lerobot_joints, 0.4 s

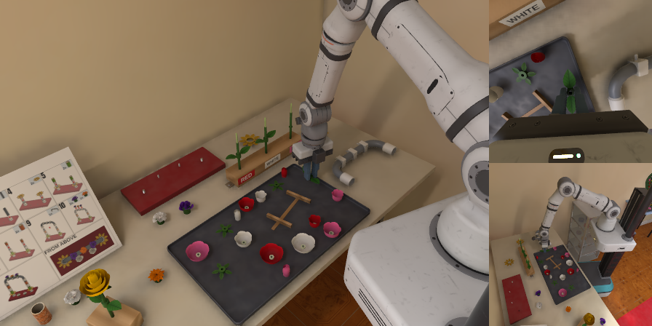R joints -4 61 102 0 17 1, 573 35 764, 1 0 -100, 5 -100 0, 14. Torso joints 596. Base. Camera -202 500 1553, 73 -24 -63, -36 -93 -6
{"j1.pos": -3.8, "j2.pos": 60.6, "j3.pos": 102.2, "j4.pos": 0.5, "j5.pos": 16.8, "j6.pos": 0.6, "grip.pos": 13, "t1.pos": 596.3, "forward.pos": 0.0, "left.pos": 0.0, "turn_left.pos": 0.0}

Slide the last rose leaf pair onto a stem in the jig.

{"j1.pos": -3.3, "j2.pos": 54.7, "j3.pos": 102.0, "j4.pos": -0.3, "j5.pos": 22.7, "j6.pos": 16.1, "grip.pos": 11, "t1.pos": 596.2, "forward.pos": -0.2, "left.pos": 0.0, "turn_left.pos": 0.0}
